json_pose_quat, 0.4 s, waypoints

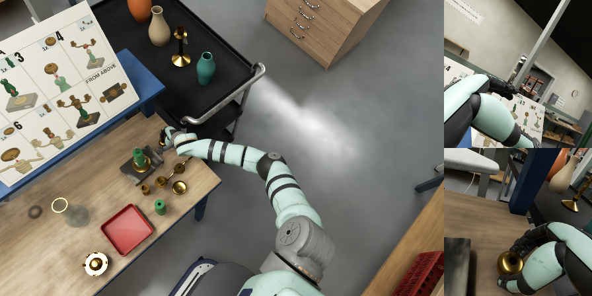R 577 -359 875, 25 27 -93, 73 -68 0, 31, tips 13 16 104, 20 60 105, 6 59 105. L 432 228 1434, -3 -100 -6, -96 4 -27, 81, tips 13 10 103, 18 -89 104, 3 -89 105. Base. Camera 188 -22 1952, 17 -39 -91, -80 -59 11
{"right": {"position": [0.577, -0.359, 0.875], "rotation": [0.073, -0.901, -0.391, -0.170], "gripper": 0.031, "thumb": [0.013, 0.016, 0.104], "index": [0.020, 0.060, 0.105], "middle": [0.006, 0.059, 0.105]}, "left": {"position": [0.432, 0.228, 1.434], "rotation": [0.420, 0.432, -0.587, 0.540], "gripper": 0.081, "thumb": [0.013, 0.010, 0.103], "index": [0.018, -0.089, 0.104], "middle": [0.003, -0.089, 0.105]}, "base": [0.000, 0.000, 0.000]}

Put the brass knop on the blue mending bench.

{"right": {"position": [0.577, -0.359, 0.874], "rotation": [0.074, -0.901, -0.391, -0.170], "gripper": 0.033, "thumb": [0.013, 0.014, 0.104], "index": [0.020, 0.061, 0.105], "middle": [0.006, 0.061, 0.105]}, "left": {"rotation": [0.420, 0.433, -0.587, 0.540]}}
